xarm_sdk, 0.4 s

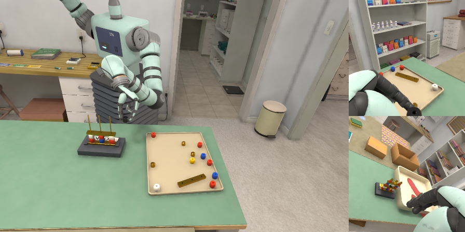R 406 5 474, 0 0 -100, 100 0 0, 81, tips 13 -10 103, 18 89 104, 3 90 105. L 472 498 148, 60 24 -76, 38 -93 0, 7, tips 13 -26 105, 13 -53 106, 6 -38 54. Base. Camera 882 935 536, -73 -44 -53, -56 82 9
right.set_servo_cartesian([405.9, 4.9, 474.0, 179.9, 0.0, 90.0])
right.set_gripper_position(850)
right.move_thumb(12.6, -10.3, 103.3)
right.move_index(17.8, 89.0, 104.3)
right.move_middle(3.4, 89.6, 105.3)
left.set_servo_cartesian([472.3, 497.5, 148.4, 179.8, -40.5, 22.3])
left.set_gripper_position(72)
left.move_thumb(12.5, -26.0, 104.6)
left.move_index(12.7, -53.0, 105.6)
left.move_middle(5.7, -37.8, 53.6)
base.move(0.0, 0.0, 0.0)

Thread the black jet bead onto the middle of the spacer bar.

right.set_servo_cartesian([405.6, 3.0, 473.9, 179.9, -0.1, 90.0])
left.set_servo_cartesian([489.0, 415.4, 172.9, 180.0, -40.0, 33.1])
left.set_gripper_position(0)
left.move_thumb(12.8, -34.1, 102.6)
left.move_index(13.9, -45.0, 103.5)
left.move_middle(5.7, -37.7, 53.5)
base.move(0.0, -0.1, 0.0)
